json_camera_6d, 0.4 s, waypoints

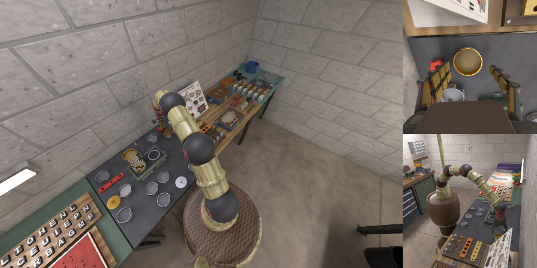R -296 -33 1149, 0 62 78, 76 51 -40, 96. Base. Camera 961, 0 -62 -79
{"arm": {"position": [-0.296, -0.033, 1.149], "rotation": [0.645, -0.596, 0.479, 0.764, 0.505, -0.400], "gripper": 0.096}, "base": [0.000, 0.000, 0.000]}

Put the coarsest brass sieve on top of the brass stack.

{"arm": {"position": [-0.294, -0.034, 1.158], "rotation": [0.644, -0.600, 0.474, 0.765, 0.508, -0.396], "gripper": 0.096}, "base": [0.000, 0.000, 0.000]}
